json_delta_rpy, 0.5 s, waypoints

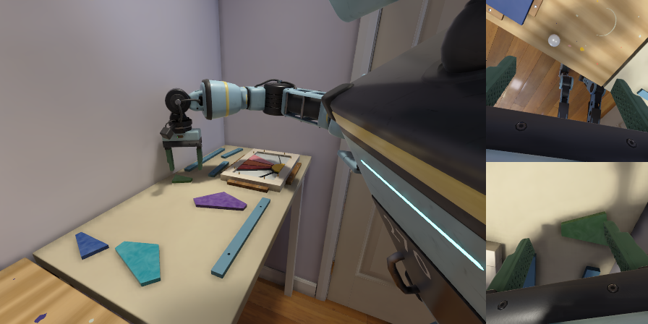R 554 -440 60, -1 0 -100, 99 11 -1, 81. L 523 208 271, 0 0 -100, 0 -100 0, 110. Base. Camera 306 192 336, 9 -92 -37, -100 -9 -1

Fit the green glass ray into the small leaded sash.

{"right": {"position": {"x": 19.9, "y": 4.8, "z": -0.7}, "rotation": {"roll": 0.0, "pitch": -0.7, "yaw": 2.0}}, "left": {"position": {"x": -0.6, "y": -0.4, "z": 1.1}, "rotation": {"roll": -0.1, "pitch": -0.1, "yaw": 0.0}}, "base": {"forward": -0.2, "left": 0.2, "turn_left": 0.0}}
